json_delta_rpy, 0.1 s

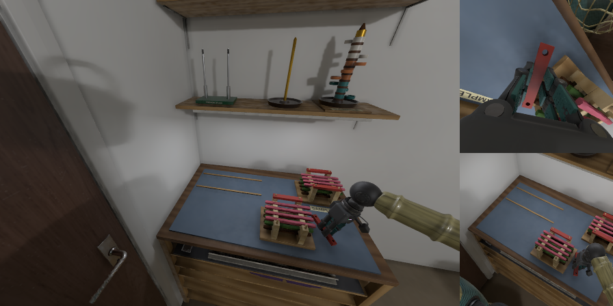R 498 -470 74, 9 24 -97, -13 96 23, 21. Base. Camera 140 -11 694, 86 -9 -51, -11 -99 0

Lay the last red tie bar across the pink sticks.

{"arm": {"position": {"x": -1.7, "y": -2.2, "z": 17.9}, "rotation": {"roll": -0.5, "pitch": 0.0, "yaw": 2.4}, "grip": 0.16}}
